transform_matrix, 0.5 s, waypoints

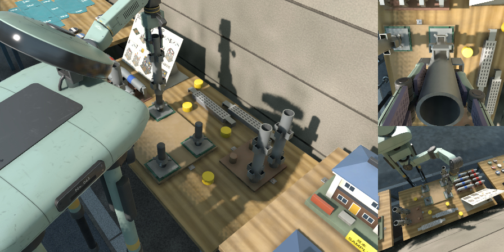R 748 227 1070, -2 -4 -100, 95 -32 0, 41. Base. Camera -206 -552 1770, 61 39 -69, 54 -84 0
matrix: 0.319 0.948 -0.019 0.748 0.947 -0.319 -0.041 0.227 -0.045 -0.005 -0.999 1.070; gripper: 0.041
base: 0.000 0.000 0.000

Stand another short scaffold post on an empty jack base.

matrix: 0.319 0.948 -0.018 0.747 0.947 -0.319 -0.043 0.226 -0.047 -0.004 -0.999 1.022; gripper: 0.032
